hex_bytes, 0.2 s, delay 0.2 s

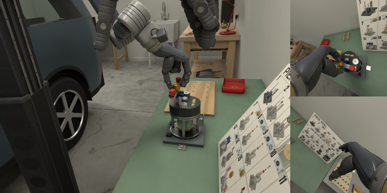R 3 41 251, 0 100 0, 100 0 -8, 96, tips 15 -12 123, 21 106 124, 4 106 125, -13 107 122, -28 104 102. L 78 250 626, 0 100 -1, -91 0 -40, 28, tips 15 -25 124, 24 -68 126, 6 -68 126, -10 -40 66, -21 -39 60. Base. Camera 1288, -3 42 91, 100 8 0

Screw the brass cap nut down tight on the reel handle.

8047FA7FD8008008000008008008008008008008008008008008008008008008007F88027FC7FE8167EEB59800800800800800800800800800800800800800800800800800800
